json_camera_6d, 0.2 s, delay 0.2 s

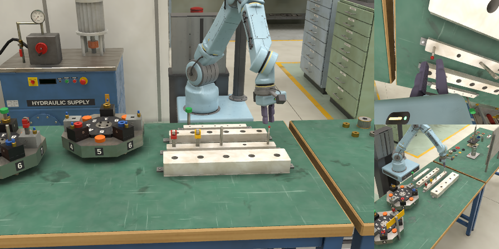R 264 -15 1382, 9 96 25, -83 21 -51, 17. Base. Camera 655, 0 -92 -40
{"arm": {"position": [0.264, -0.015, 1.382], "rotation": [0.543, 0.165, -0.823, -0.834, 0.215, -0.508], "gripper": 0.017}, "base": [0.000, 0.000, 0.000]}

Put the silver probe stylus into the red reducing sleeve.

{"arm": {"position": [0.268, 0.022, 1.392], "rotation": [0.543, 0.168, -0.823, -0.835, 0.215, -0.507], "gripper": 0.017}, "base": [0.000, 0.000, 0.000]}
